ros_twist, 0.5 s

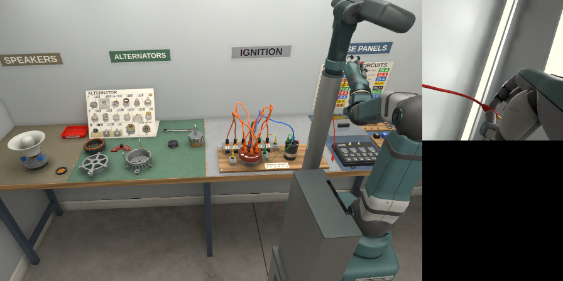R 205 482 1500, 70 69 18, -59 42 69, 0, tips 18 36 106, 19 55 108, 7 45 63. Base. Camera -426 -508 1895, 5 81 -58, 100 -8 -2

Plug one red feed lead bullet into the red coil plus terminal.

twist: {linear: {x: 0.000, y: 0.000, z: 0.000}, angular: {x: 0.00, y: 0.00, z: 0.00}}
gripper: {position: 0.000}
thumb: {thumb_x: 0.000, thumb_y: 0.000, thumb_z: 0.000}
index: {index_x: 0.000, index_y: 0.000, index_z: 0.000}
middle: {middle_x: 0.000, middle_y: 0.000, middle_z: 0.000}
cmd_vel: {linear: {x: 0.244, y: 0.028}, angular: {z: 0.478}}
